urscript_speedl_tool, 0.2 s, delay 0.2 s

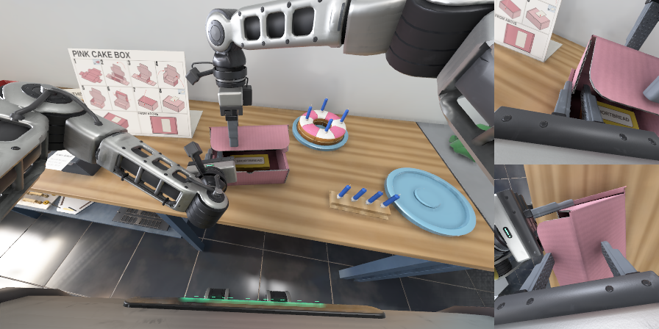R -34 295 339, 1 98 -17, -4 17 98, 79. L -92 360 325, -10 33 94, 99 -5 12, 16. Base. Head 2 52. Camera 478, 0 79 62, 100 0 0

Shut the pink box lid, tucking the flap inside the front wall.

speedl(in_tool([0.000, 0.000, 0.000, 0.00, 0.00, 0.00]), a=5) # right
rq_move(72) # right
speedl(in_tool([-0.041, -0.063, -0.067, -0.47, -0.26, 0.02]), a=5) # left
rq_move(195) # left
set_base([0.000, 0.000, 0.00])
set_head([0.00, 0.00])
